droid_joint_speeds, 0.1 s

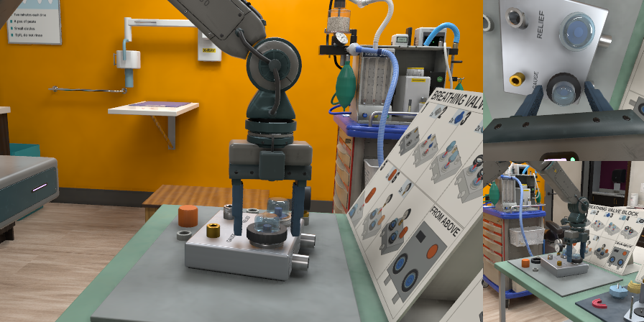R joints 21 45 18 88 -18 49 -93, 629 -91 72, 0 -1 -100, 99 12 0, 70. Torso joints 564. Base. Camera 642 -716 290, -8 98 -20, 100 9 3

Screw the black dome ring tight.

[0.31, 0.08, 0.48, 0.03, -0.45, 0.07, -1.70, 0.36, -0.001, 0.000, 0.000, 0.00]
